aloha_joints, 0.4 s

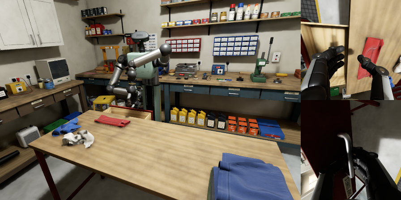R joints 36 18 -106 114 -63 -113 -12, 318 -28 726, 78 1 -63, -63 0 -78, 0, tips 0 -11 144, 23 2 146, 0 4 145, -23 2 146. L joints 117 27 -121 106 -64 6 -13, 565 139 965, 20 0 -98, 98 0 20, 34, tips 0 26 145, 23 -25 147, 0 -25 147, -23 -25 147. Torso joints 717. Base. Camera 1578 805 1463, -83 -41 -37, -42 91 -5
[2.046, 0.479, -2.104, 1.858, -1.114, 0.113, -0.231, 0.27, 0.000, 0.026, 0.145, 0.023, -0.025, 0.147, 0.000, -0.025, 0.147, -0.023, -0.025, 0.147, 0.630, 0.322, -1.858, 1.997, -1.105, -1.964, -0.208, 0.00, 0.000, -0.011, 0.144, 0.023, 0.002, 0.146, 0.000, 0.004, 0.145, -0.023, 0.002, 0.146, 0.717, 0.000, 0.000, 0.000]

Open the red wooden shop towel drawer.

[2.047, 0.479, -2.104, 1.861, -1.114, 0.112, -0.229, 0.27, 0.000, 0.026, 0.145, 0.023, -0.025, 0.146, 0.000, -0.024, 0.147, -0.023, -0.024, 0.146, 0.593, 0.329, -1.854, 2.021, -1.088, -1.990, -0.235, 0.00, 0.000, 0.013, 0.129, 0.023, -0.011, 0.139, 0.000, -0.006, 0.139, -0.023, -0.011, 0.139, 0.717, 0.000, 0.000, 0.000]
